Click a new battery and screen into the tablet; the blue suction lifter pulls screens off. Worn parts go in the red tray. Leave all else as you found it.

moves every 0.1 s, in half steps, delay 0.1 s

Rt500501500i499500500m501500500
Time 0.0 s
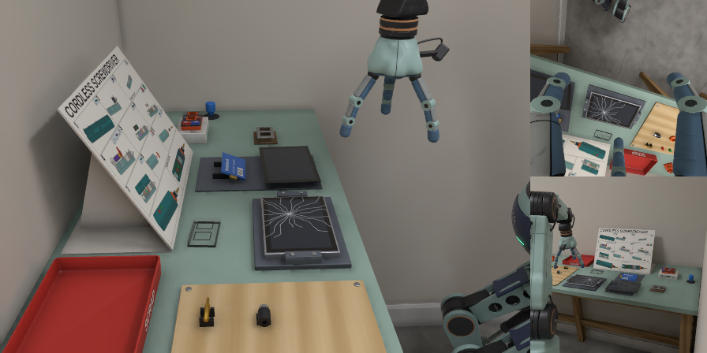C526 R553583467500600500484500401142t500418647i571541647m429541647e629500503

R492500510500504502500t500512500i490494500m510494500
R482500526498512506500
R470500540498518510500t500510499i491495499m509495499
R464500550498522512500t500507499i491495499m509495499
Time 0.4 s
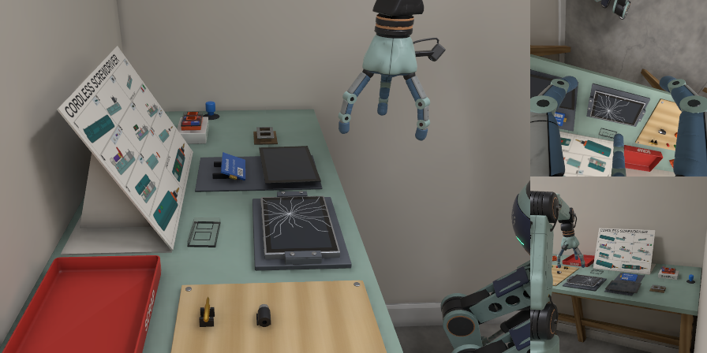C526 R549583472496600499476498403123t500430647i560535647m440535647e629500504

R462500554498524512500t500506500i490495500m510494500
R460502556498526512500t500505500i490494500m510494500
R466510548498524512500t500506500i489494500m511494500
R476522532498520510500t500507500i490494500m510494500
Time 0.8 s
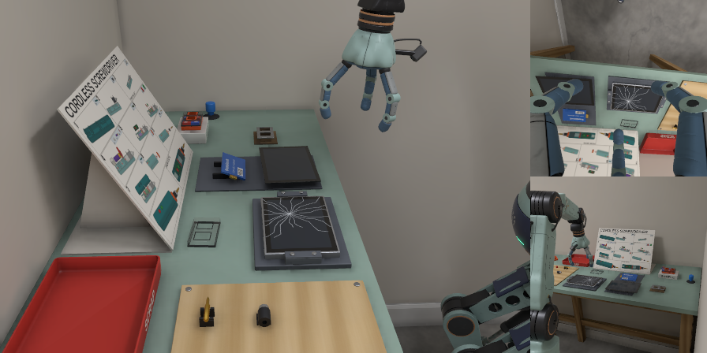C526 R542584482488599499461494408103t500437647i550529647m450529647e629499507

R486520518500512508500t500508500i490494500m510494500
Rt500509500i490494500m510494500
Rt500509500i490494500m510494500
Rt500509500i490494500m510494500
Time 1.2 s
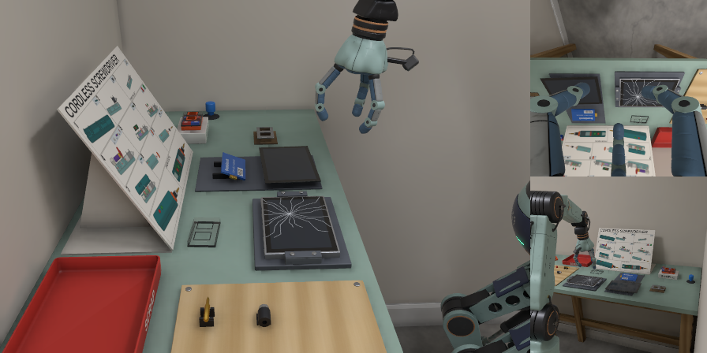C526 R539587486484599499454492411074t500449646i536521647m464521647e629500507

Rt500511500i496497500m504498500
Rt500512500i496497500m504498500
Rt500512500
Rt500501500i494497499m506497499
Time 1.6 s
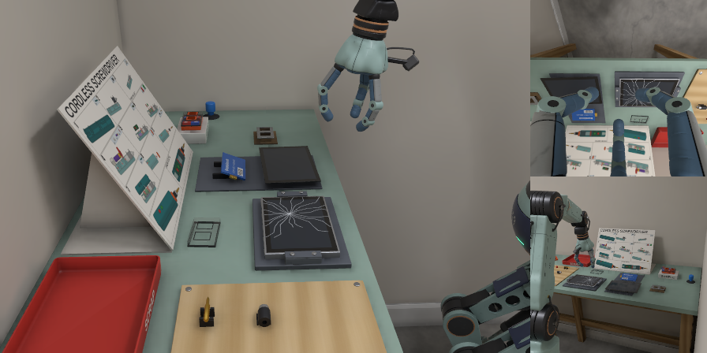C526 R539587485484599499455492411055t500463647i530517647m470517647e629499507

R500502500t500510497i483491494m517490494
Rt500503499i497499499m502498499 B503501500
R500500500t500513497i489494496m511494496 B511504500
Rt500498502i509505503m491505503 B523508500
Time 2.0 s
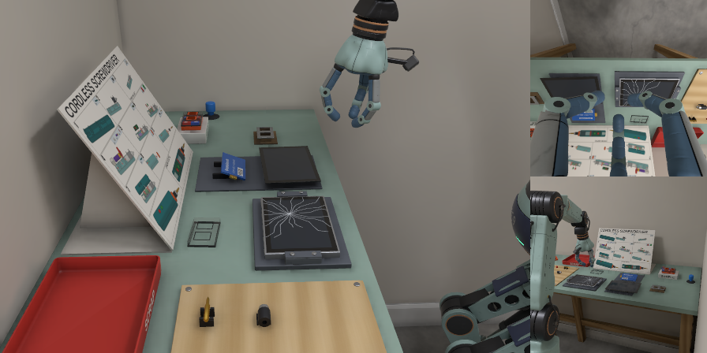C526 R539587485484599499455492411037t500469645i521512644m479512644e628500507

B534512500
Rm491505503 B543515501
B551518501
B556520501
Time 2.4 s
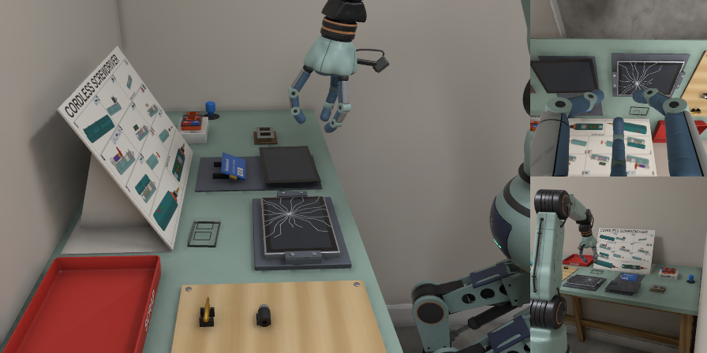C526 R522587482484599499455492411049t500467647i528516646m472516647e615499505

B560521501
B562522501
B561521501
B558520500
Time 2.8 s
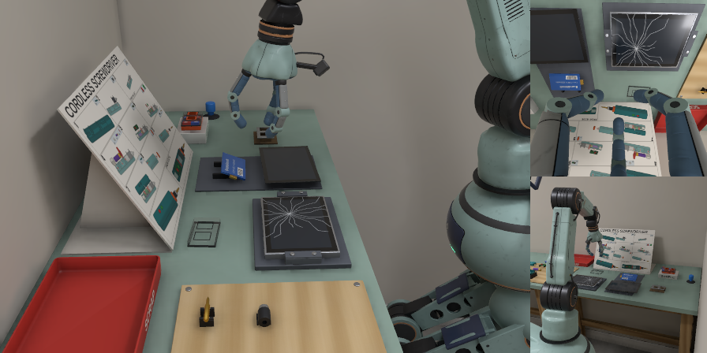C526 R495587477484599499455492411050t500467647i528517647m472516647e588499500

B552518500
B545516501
B537513501
B527510500
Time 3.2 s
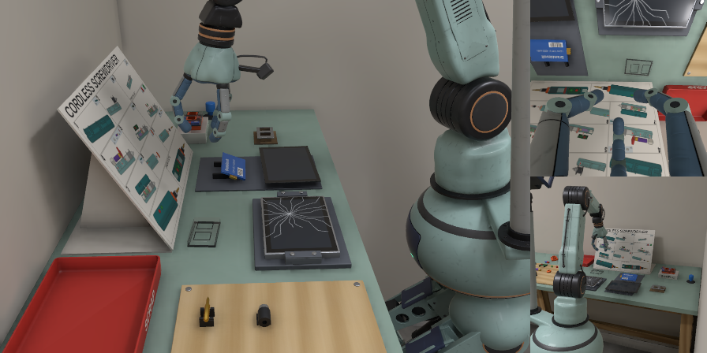C526 R472587473484599499455492411050t500467647i528517647m472516647e564500496

B516506500
hold
hold
hold
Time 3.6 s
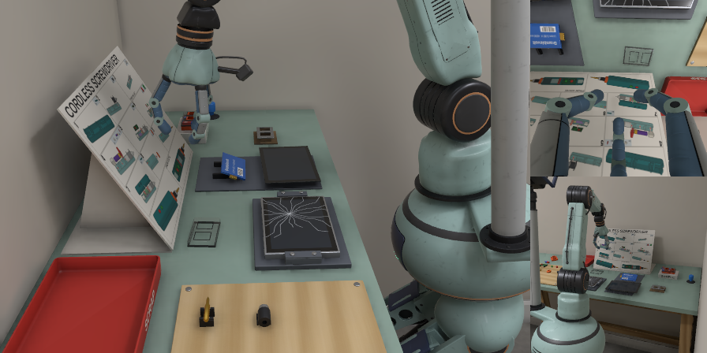C526 R466587471484599499455492411050t500467647i528517647m472516647e555500494

hold
hold
hold
hold
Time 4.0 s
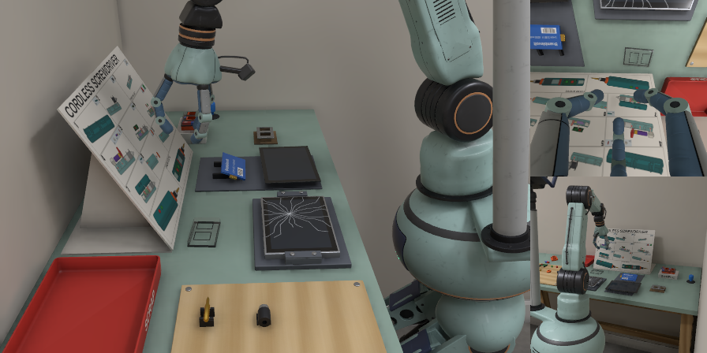C526 R466587472484599499455492411050t500467647i528517647m472516647e556500494

R500500528
R498500558500502498500
R498500584502504498500
R498500600502504498500
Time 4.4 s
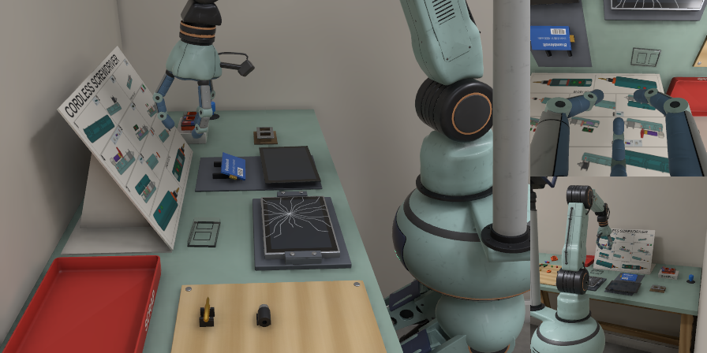C526 R466587483485599500454493412050t500467647i528517647m472516647e556499496

R498500606502504496500
R498500612502504496500
R498500612502504496500
R498500612502504496500
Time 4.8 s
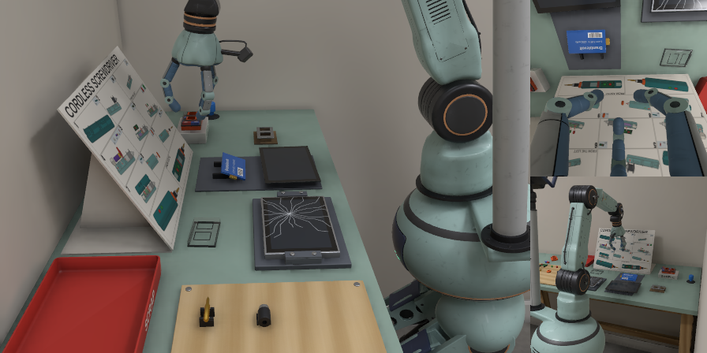C526 R465587503487599500451494413050t500467647i529517647m472516647e556499500

R498500614504504498500
R498500612504504498500
R498502612502504496500
R496502614502504496500
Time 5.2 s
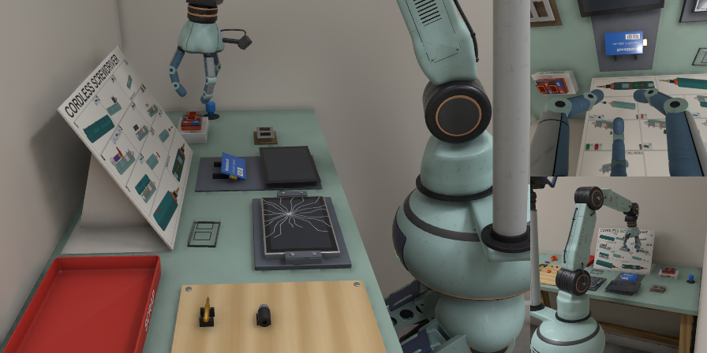C526 R465587531490599502449496414050t500467647i529517647m472516647e551502506

R496502614504504496500
R498500614504504498500
R500500612502506498500
R498500612502506498500
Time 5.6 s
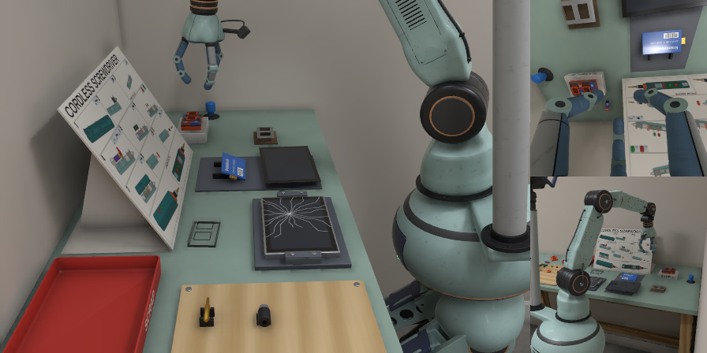C526 R464587552492600503446498416050t500467647i529517647m472516647e546505513

R496502610504504496500
R498506612504504496500
R498512612
R498518612502504498500
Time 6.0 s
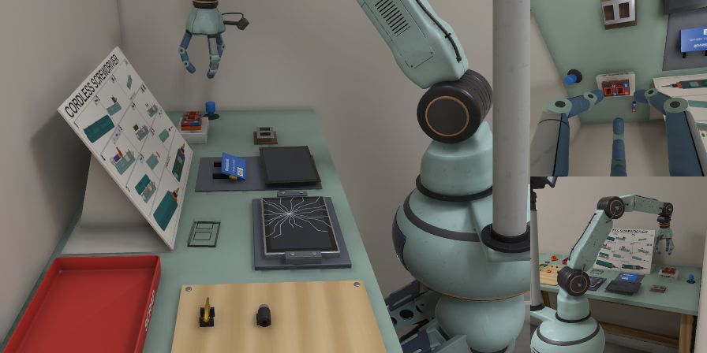C526 R464588580495600504444501417050t500467647i529517647m472516647e538516528

R498530608502504496500
R498544602504504496500
R498560592504504498500
R500572578502504498500
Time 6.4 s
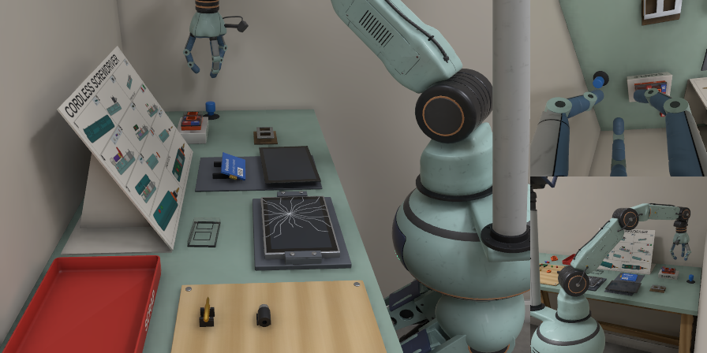C526 R464595600498600506441503419050t500467647i529517647m472516647e532527539

R498576554502504498500
R498574532502504498500
R498562516
R500546506502502500500
